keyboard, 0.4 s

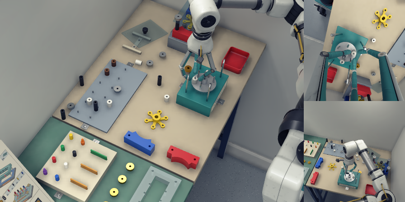R 200 1340 1134, 0 100 0, -82 0 57, 27, tips 0 -20 199, 18 10 199, -17 10 199. Base. Camera 1439, 3 80 60, 100 -4 0

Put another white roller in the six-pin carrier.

> a61 r52 s20 e5 middle -1 0 1
